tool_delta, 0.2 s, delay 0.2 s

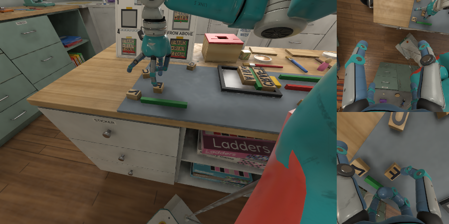R -35 211 379, -1 100 -1, 98 0 -17, 68, tips 0 -98 105, 30 0 123, 0 -17 79, -38 0 123. L -322 -266 182, 0 100 0, 74 0 67, 126, tips 0 73 123, 73 0 123, 0 -73 123, -73 0 123. Base. Head -42 45. Camera 275, 0 71 71, 100 0 0

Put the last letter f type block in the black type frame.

R502501529500500500501t500501500i501500501m500500500r500500500 L500500500 B500500500
